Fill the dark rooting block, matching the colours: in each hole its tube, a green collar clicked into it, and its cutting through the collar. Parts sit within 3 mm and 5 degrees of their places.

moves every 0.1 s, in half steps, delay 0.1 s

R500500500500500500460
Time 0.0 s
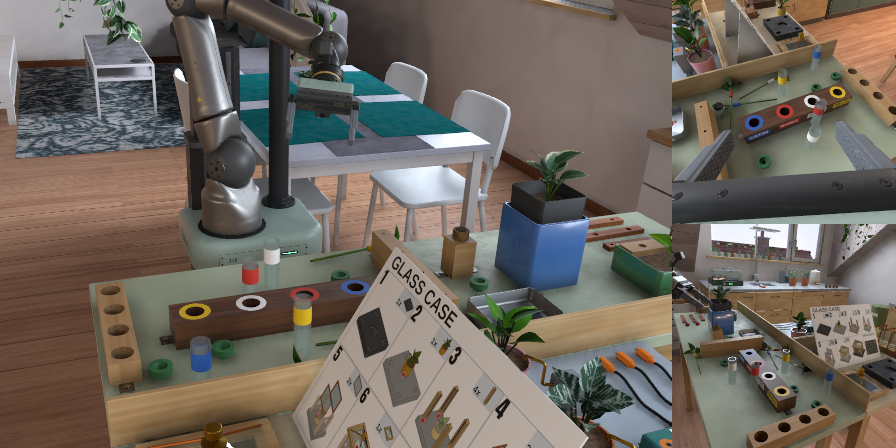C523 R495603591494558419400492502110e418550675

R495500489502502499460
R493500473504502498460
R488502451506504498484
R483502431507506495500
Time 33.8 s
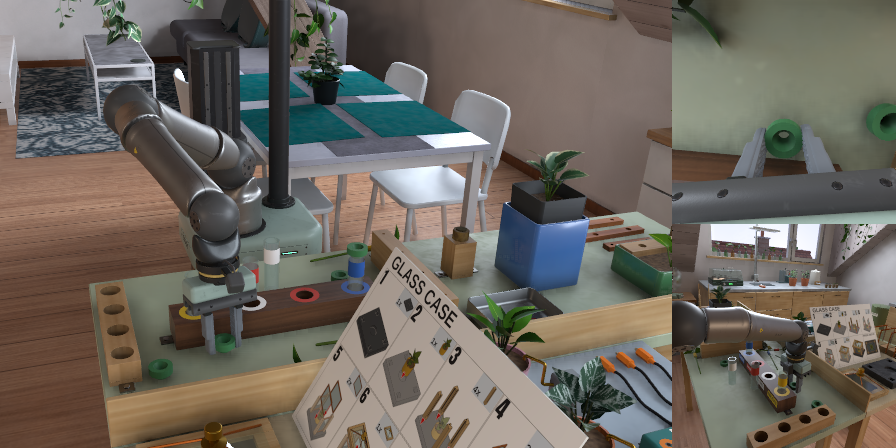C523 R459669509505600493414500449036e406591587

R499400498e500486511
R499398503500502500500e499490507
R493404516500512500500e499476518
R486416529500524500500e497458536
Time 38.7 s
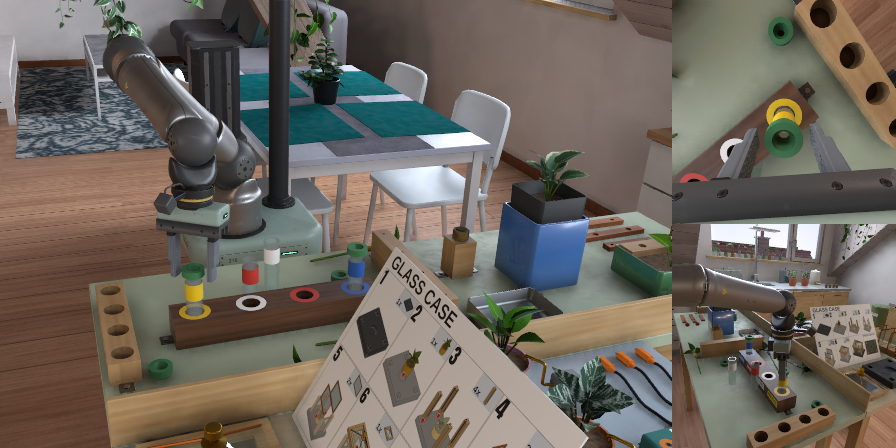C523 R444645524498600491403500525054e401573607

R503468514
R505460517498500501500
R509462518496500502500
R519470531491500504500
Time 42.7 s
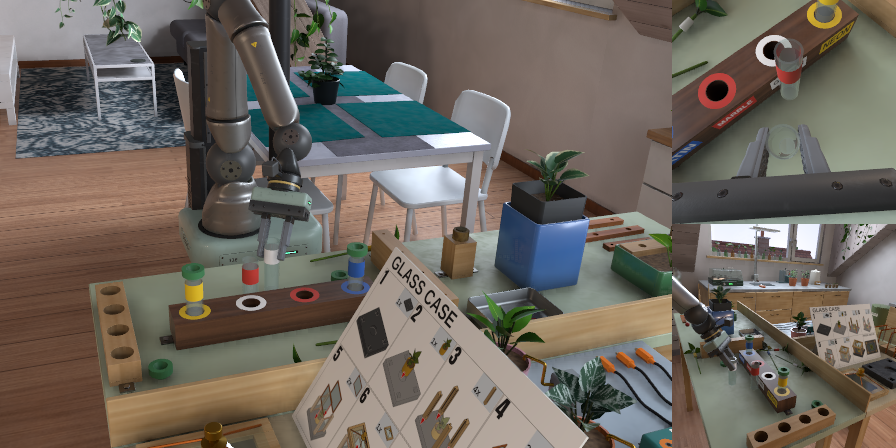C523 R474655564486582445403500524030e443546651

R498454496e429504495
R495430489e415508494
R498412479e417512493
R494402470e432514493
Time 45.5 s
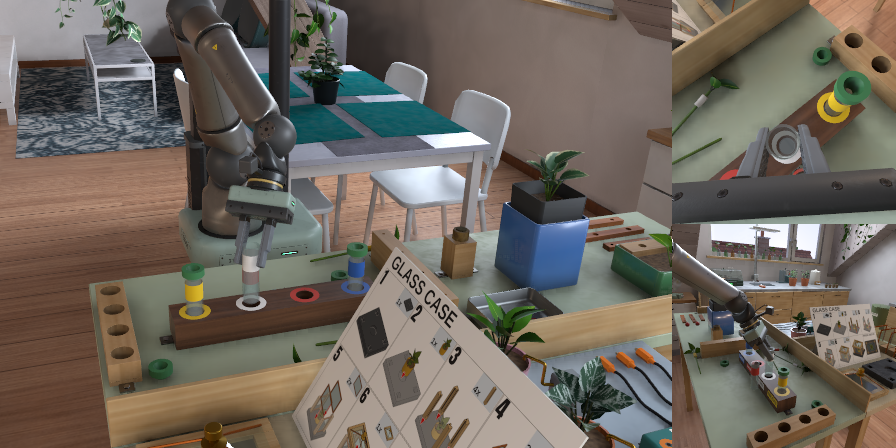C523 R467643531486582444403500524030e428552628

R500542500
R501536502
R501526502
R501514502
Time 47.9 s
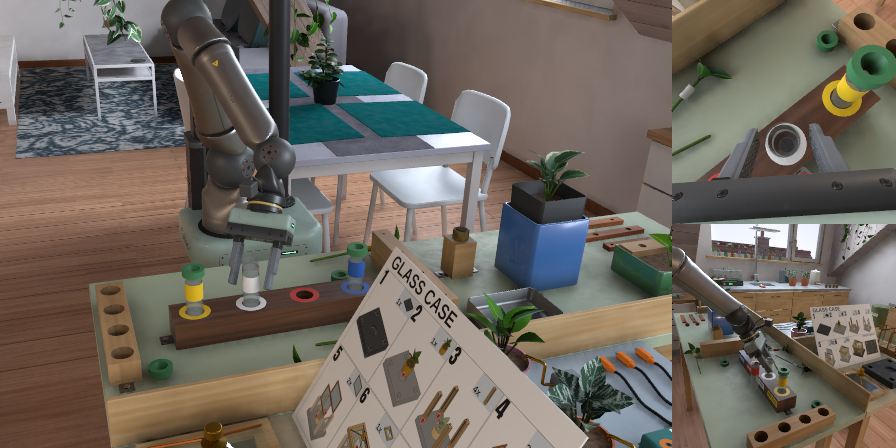C523 R467653531486582445403500524054e427555622

R504454526498498501500
R506452530498496501500
R502462536496492500500
R495478541494490500500
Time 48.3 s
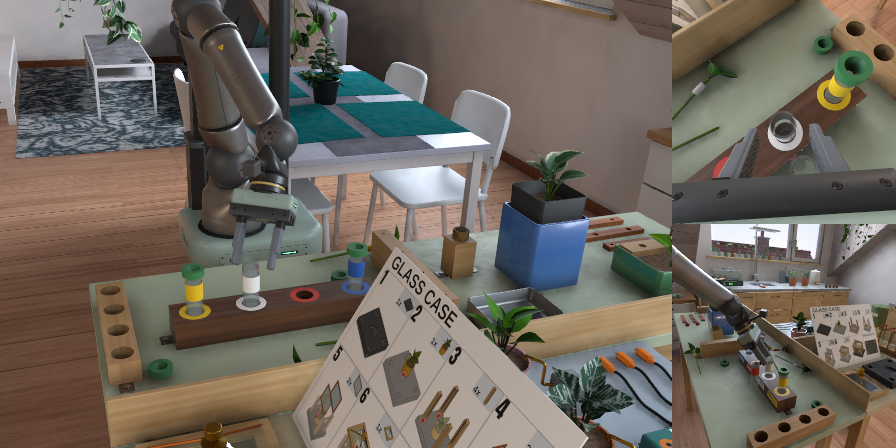C523 R468644537487582444403500523054e432550634

R493492546496488502500
R494504550494486502500e620496604
R494512548492486501500e589504585
R495512535493488499500
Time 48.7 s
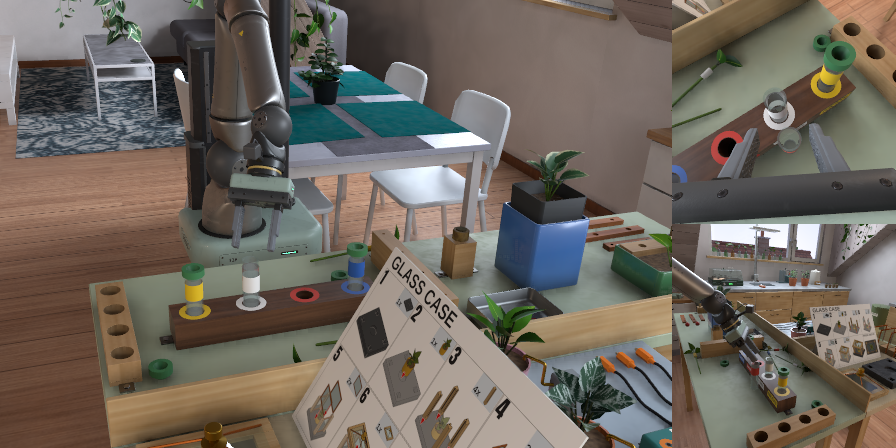C523 R467642547491579439401500514054e452546656

R495516519496492500500
hold
R501504502
hold
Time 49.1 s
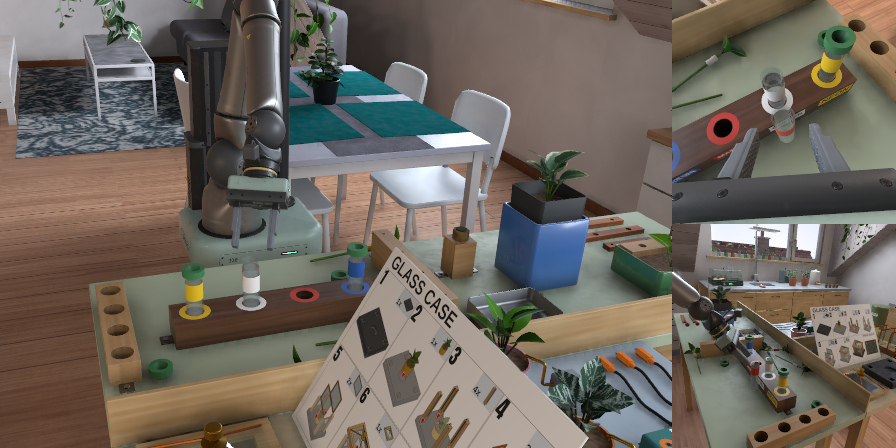C523 R466644552495576435400500507054e457547663

hold
R499510492
R499520483
R498524479
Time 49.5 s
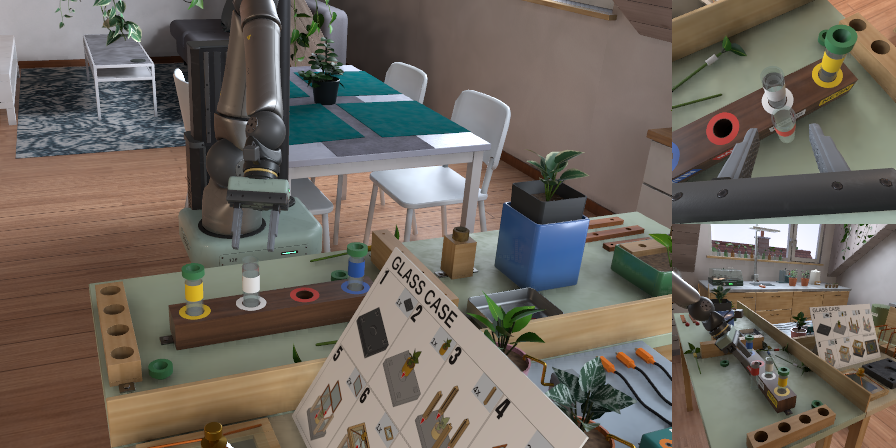C523 R466645551495576436400500507054e457547661

R499522481
R499522481
R499524481
R499522483
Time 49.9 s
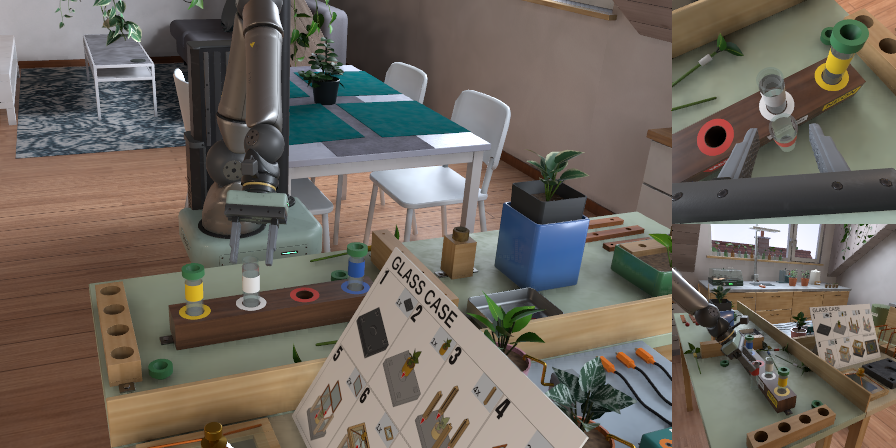C523 R466650547495576436400500507054e461548654

R498522484
R498516490
R500506496
R500500500
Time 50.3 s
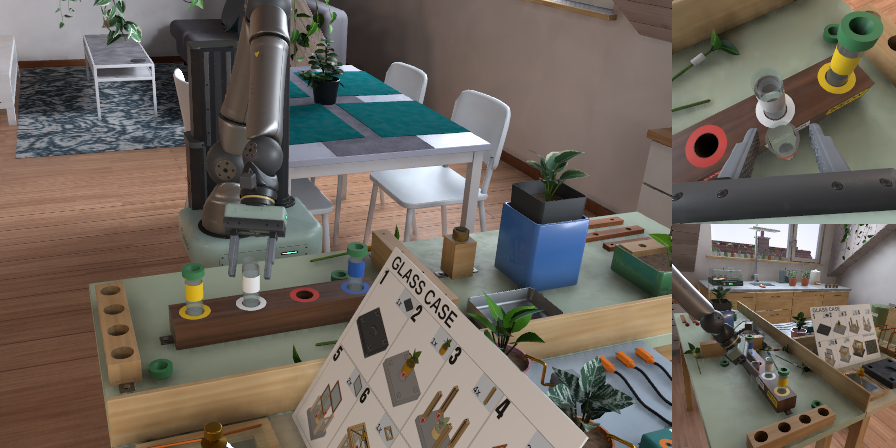C523 R466655543495576436400500507054e465549648

hold
R500500500500500500471
hold
hold
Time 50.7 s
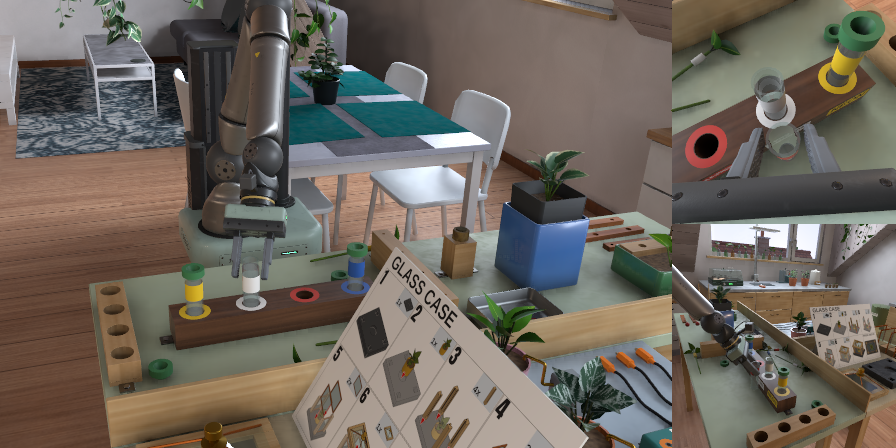C523 R466655543495576436400500507030e465549648

hold
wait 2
R499482503
R498468505
R499468507
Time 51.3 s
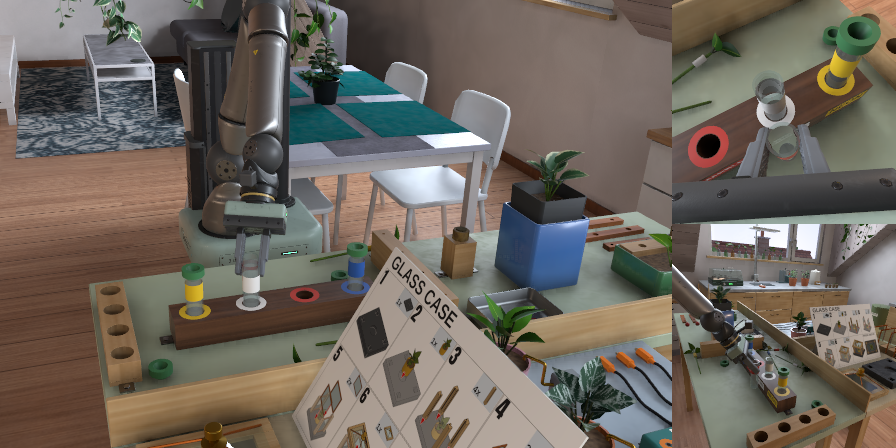C523 R466652544495576436400500507029e464549649

R501472508
R501474508
R501476508
R504478509
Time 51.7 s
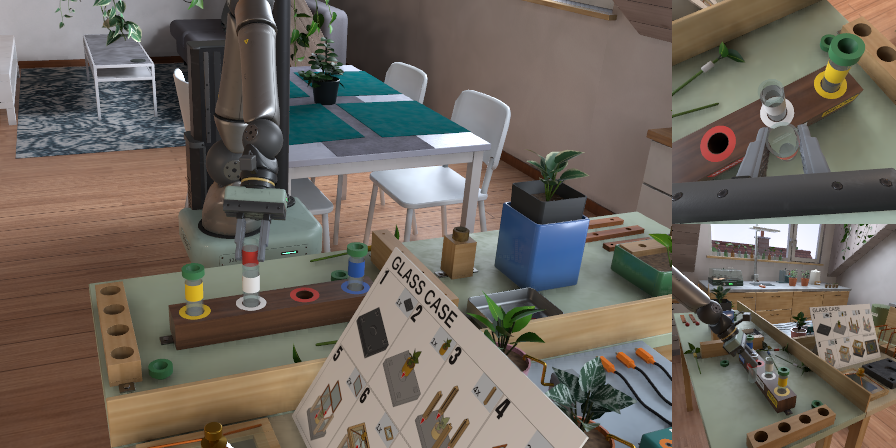C523 R466646545495576436400500507029e456547654

R523474519500498500500
R546468527501494502500
R568472528501492502500
R582482525500492500500
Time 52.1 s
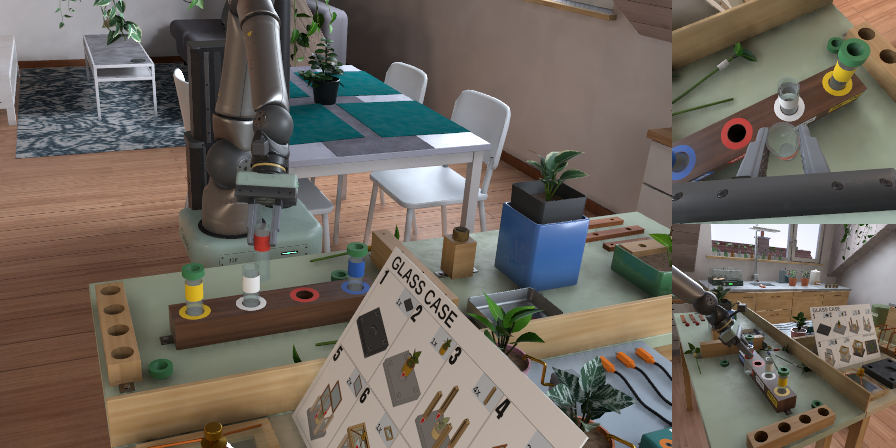C523 R473640550497577436400500504029e455547661

R577490518499494498500e519504514
R564494515500494500500e516504507
R545496510500494500500e509502501
R529498508
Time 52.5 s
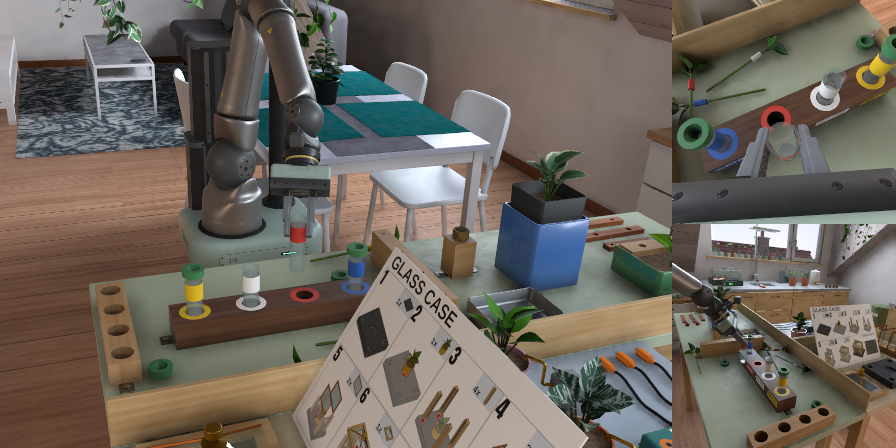C523 R488638554500577436400499500029e459548664

R515500505
hold
hold
R499502483
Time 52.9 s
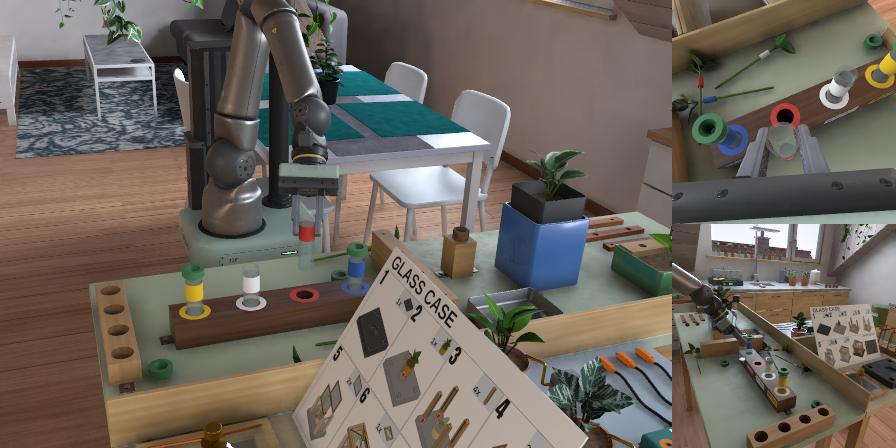C523 R491638555501577436400500499029e460548664

R501504465
R500504459e502500458
R502504462e520504470
R502506462e533508476
